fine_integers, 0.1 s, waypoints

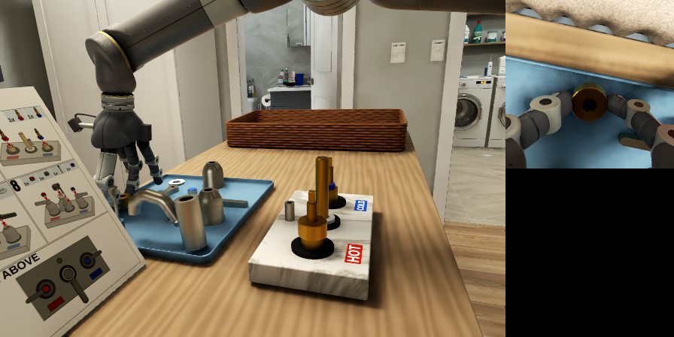R 878 39 877, 12 3 -99, 26 -97 1, 32, tips 0 -29 175, 30 107 170, 0 26 178, -30 107 170. Base. Camera 327 537 1117, 43 -86 -28, -90 -43 -5
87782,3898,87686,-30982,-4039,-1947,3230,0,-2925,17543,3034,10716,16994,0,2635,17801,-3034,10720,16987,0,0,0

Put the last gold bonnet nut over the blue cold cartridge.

87682,3876,89623,-30986,-4043,-1944,1851,0,-1835,17207,3034,9805,17535,0,850,17254,-3034,9806,17529,42,0,-3
